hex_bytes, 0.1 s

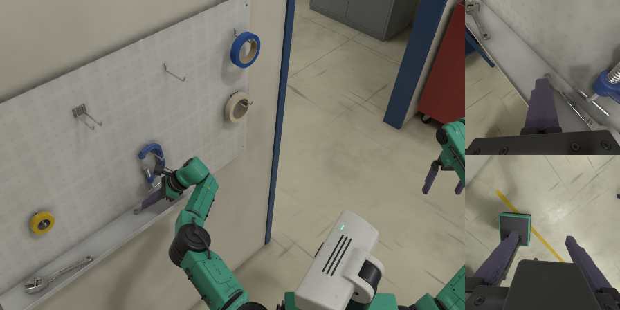R 589 973 816, 0 100 0, 100 0 -2, 80. L -285 1175 923, -74 67 -5, -12 -6 99, 0. Camera 2291, 0 71 70, 100 0 0

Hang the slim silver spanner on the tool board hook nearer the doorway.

7FD7FB7FE80080080000080881687A7878298AAFFF
